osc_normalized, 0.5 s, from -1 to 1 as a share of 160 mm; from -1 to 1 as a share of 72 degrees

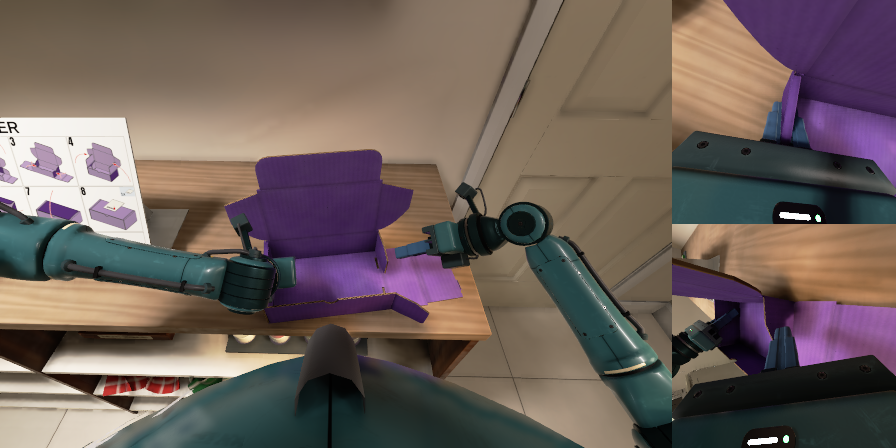R 454 -133 62, 25 72 -65, 39 -69 -61, 0. L 442 124 28, 63 8 -78, 11 -99 -1, 9. Base. Head -1 48. Camera 108 -1 525, 67 -1 -74, -1 -100 0

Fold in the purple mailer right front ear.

[-0.685, -0.078, 0.211, 0.000, 0.182, 0.001, 1.00, 0.000, 0.000, 0.000, 0.000, 0.000, 0.000, 1.00, 0.000, 0.000, 0.000, 0.000, 0.000]
